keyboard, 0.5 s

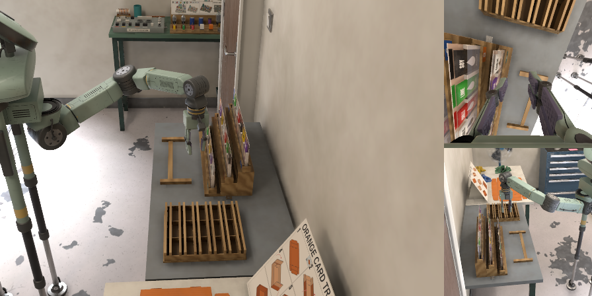R -58 922 1439, 1 100 0, -95 0 -30, 40. Base. Camera 1108, 2 54 84, 100 -4 0

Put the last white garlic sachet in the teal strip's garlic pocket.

> a69 r15 s2 q14
